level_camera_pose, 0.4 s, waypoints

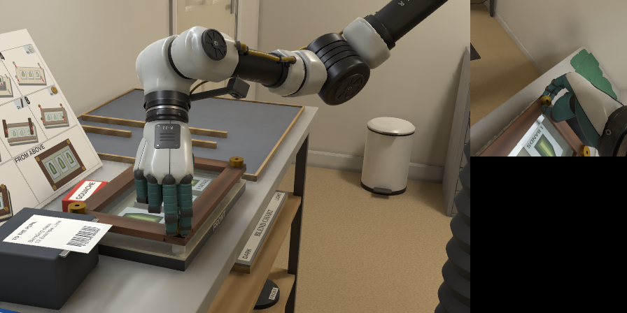R -68 366 709, 0 100 1, 7 1 -100, 16, tips 14 32 123, 24 64 125, 7 63 124, -10 40 63, -21 40 56. Base. Camera 434, 1 35 94, 100 -3 0
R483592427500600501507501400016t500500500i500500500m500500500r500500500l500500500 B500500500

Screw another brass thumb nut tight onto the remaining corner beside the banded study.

R483591427501600500432501427001t505525491i498487496m499489496r500500496l501501497
